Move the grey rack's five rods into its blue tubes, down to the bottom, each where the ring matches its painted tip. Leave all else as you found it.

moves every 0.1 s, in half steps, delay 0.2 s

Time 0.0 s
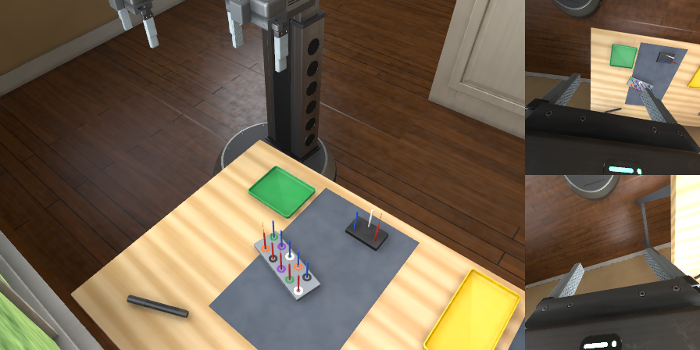C547 R423639488500600500569500427110e415557554 L498619430500600500569500427110e549547467

hold
R500504500 L500504500
R500516500e500518500 L500516500e500518500
R500534500e500536500 L500534500e500536500
R500552500e500550500 L500552500e501550498
R500558500e496552498 L500558500e503552495
R500554500e496548498 L500554500e502550496
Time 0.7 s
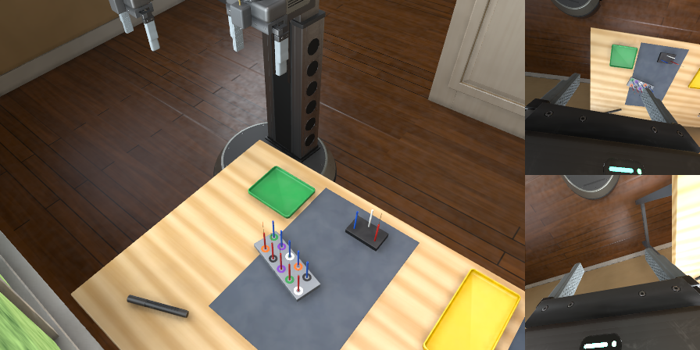C547 R423644488500600500569500427110e415563554 L498624430500600500569500427110e549553467

R499548502e498546499 L499548502e501546498
R499544502e500544500 L499542502e499544502
R499546502e500546500 L501544503e500546500
R500542500e502544501 L500542500e499544502
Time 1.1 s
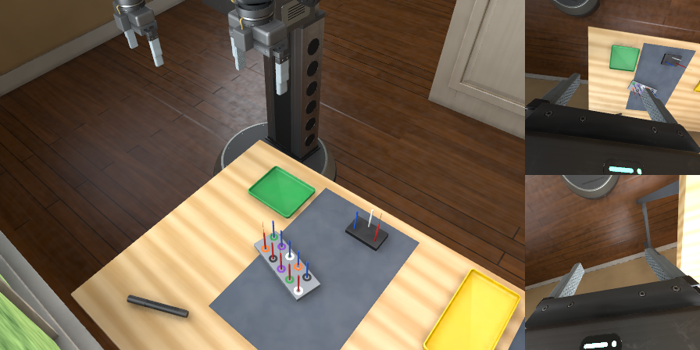C547 R423654488500600500569500427110e415572553 L498634430500600500569500427110e550562466

R500532500e505538503 L500532500e497538505
Re505524503 L500516500e496524507
hold
hold
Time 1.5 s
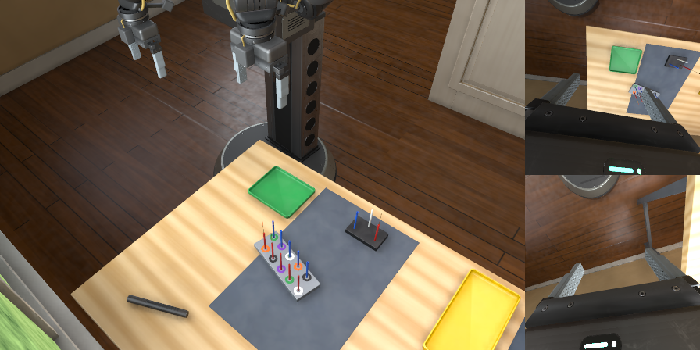C547 R423662488500600500569500427110e415579554 L498642430500600500569500427110e549570467

hold
hold
hold
L499502488497494501460e496496504
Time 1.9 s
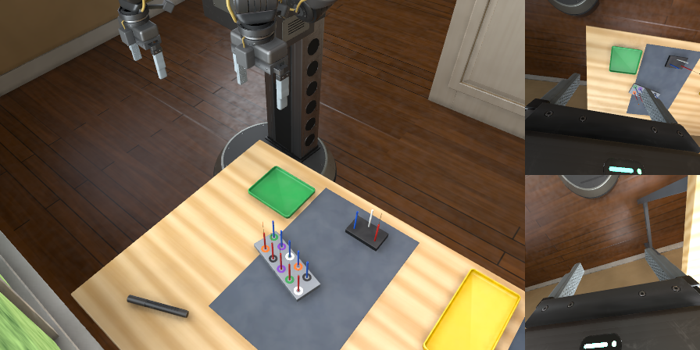C547 R423662488500600500569500427110e415579554 L498642430500600500569500427110e549570467

L498504472495488502460e490492506
L497508452492478503460
L497512436491472504460
L497518422488468505460
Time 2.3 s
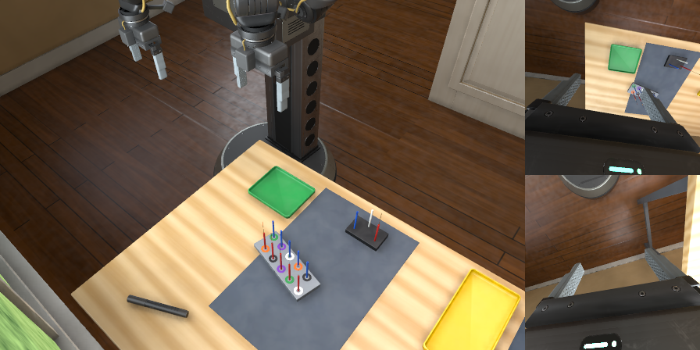C547 R423662488500600500569500427110e415579554 L498642426499600498573499431093e547569468

L498524416486464506460
L496530415486462506460
L496534415486462506466
L497540413486464506500
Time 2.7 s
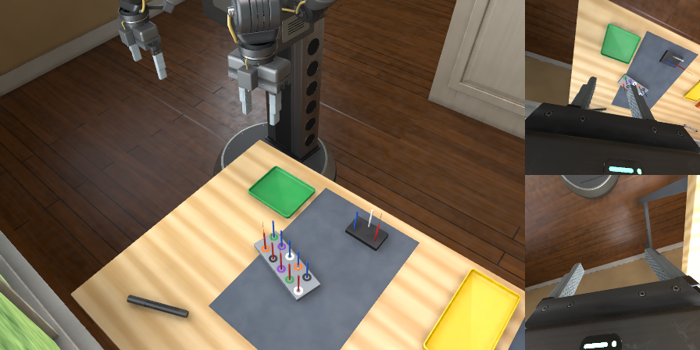C547 R423662488500600500569500427110e415579554 L497646411497599490586497449042e544573462

L497544413484464505500
L497548413484462505500
L497550413486462506500e476550459
L497552422486466506500e480554459
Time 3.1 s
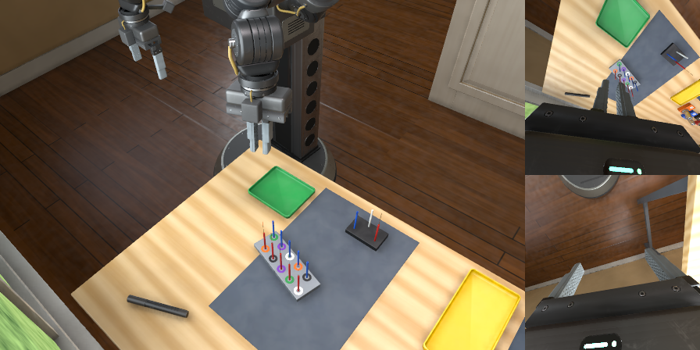C547 R423662488500600500569500427110e415579554 L497654395497598480596497472015e539581455

L499554430488470505500e482552464
L499552448489478504500e487548469
L499546462492484503500e494546472
L497542479495490502500
